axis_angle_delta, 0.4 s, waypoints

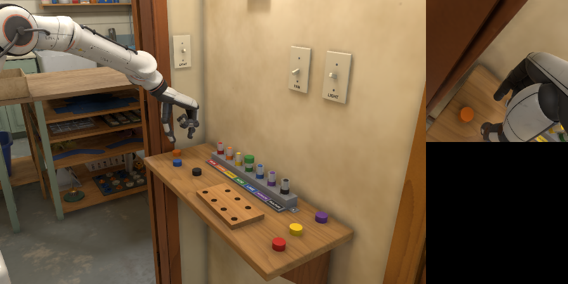R 807 211 83, 1 -6 -100, 100 -6 1, 29, tips 21 31 177, 21 102 178, 9 61 105, -14 57 94, -30 55 84. Camera 161 -786 528, 58 73 -37, 78 -62 -1

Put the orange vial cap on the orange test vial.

position: -0.6 2.6 -2.7; rotation: 0.67 0.15 -0.73 3.8; thumb: 0.0 -0.1 0.0; index: 0.0 0.0 0.0; middle: 0.0 0.0 0.0; ring: 0.0 0.0 0.0; little: 0.0 0.0 0.0
